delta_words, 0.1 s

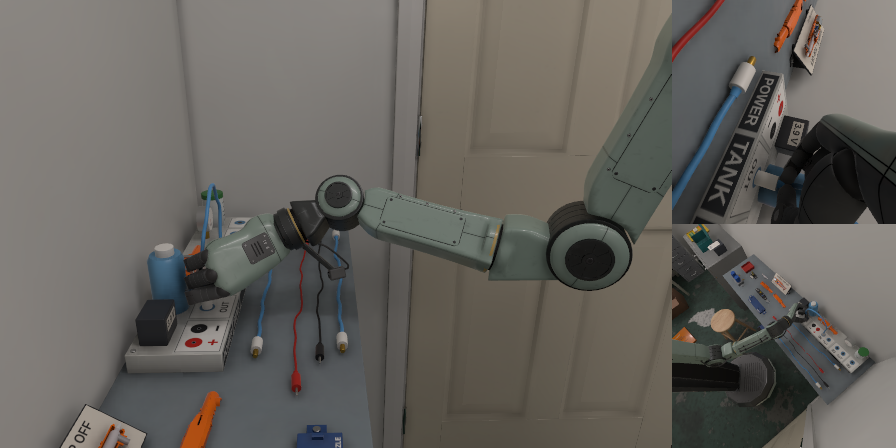R -218 404 747, -76 50 42, -49 0 -87, 0, tips 21 47 127, 25 63 130, 8 54 76, -14 52 68. Base. Camera 467, 0 37 93, 100 0 0

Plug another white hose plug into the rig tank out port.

R right 2 down 18 near 1 tipright 1t505521488i505480486m500499501r500499500 B500500500
